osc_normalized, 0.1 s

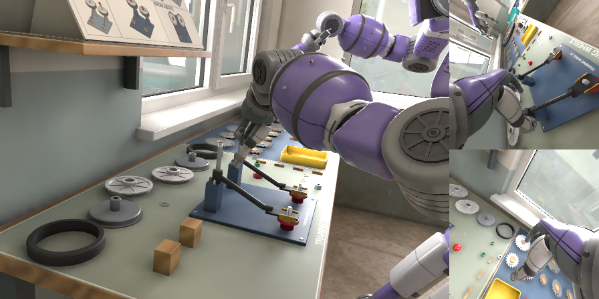R 421 -389 251, 0 0 -100, 100 2 0, 50, tips 15 0 124, 15 85 120, 6 44 75, -9 40 66. L 409 76 137, 38 3 -92, -11 99 -1, 45, tips 16 -5 123, 15 -86 121, 6 -43 74, -10 -40 66. Base. Camera 231 756 349, 29 -92 -27, -94 -33 10

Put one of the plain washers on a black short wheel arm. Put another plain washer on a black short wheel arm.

[-0.073, 0.079, -0.055, 0.000, -0.005, 0.026, 0.28, 0.000, 0.031, -0.050, 0.000, -0.018, -0.005, 0.000, 0.000, 0.000, 0.000, 0.000, 0.000, 0.101, 0.011, 0.030, -0.011, 0.047, 0.064, 0.36, 0.006, -0.033, -0.042, 0.006, 0.024, 0.002, 0.000, 0.000, 0.000, 0.000, 0.000, 0.000, 0.000, 0.000, 0.000]
